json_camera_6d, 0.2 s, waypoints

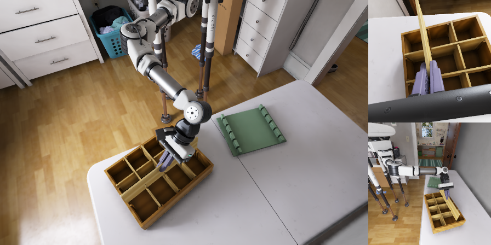R -73 144 673, -50 78 38, -65 -63 43, 5. Base. Camera 1545, -1 -55 -83
{"arm": {"position": [-0.073, 0.144, 0.673], "rotation": [-0.572, 0.029, -0.820, -0.648, -0.629, 0.430], "gripper": 0.005}, "base": [0.000, 0.000, 0.000]}

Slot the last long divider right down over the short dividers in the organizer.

{"arm": {"position": [-0.071, 0.148, 0.680], "rotation": [-0.572, 0.029, -0.820, -0.648, -0.629, 0.430], "gripper": 0.000}, "base": [0.000, 0.000, 0.000]}
